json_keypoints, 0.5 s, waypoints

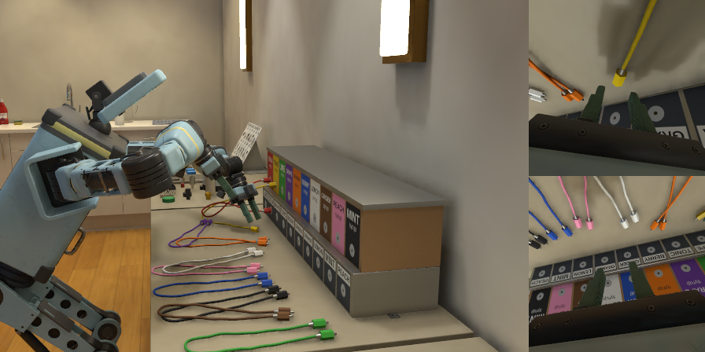R 521 -226 222, 58 0 -82, 0 100 0, 38. L 651 78 54, 34 -38 -86, 74 67 0, 38. Base. Camera 296 -1735 557, 21 96 -19, 98 -21 -1
{"right": {"points": [452.2, -226.6, 320.1, 521.4, -255.3, 221.9, 521.4, -197.0, 222.2]}, "left": {"points": [610.1, 123.1, 157.2, 672.6, 97.5, 53.8, 629.3, 58.3, 53.8]}, "base": [0.0, 0.0, 0.000]}

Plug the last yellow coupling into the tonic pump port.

{"right": {"points": [452.0, -226.7, 320.0, 521.2, -255.4, 221.9, 521.2, -197.1, 222.1]}, "left": {"points": [611.8, 124.6, 123.2, 673.3, 96.6, 19.8, 628.6, 59.1, 19.8]}, "base": [-0.1, 0.0, 0.000]}
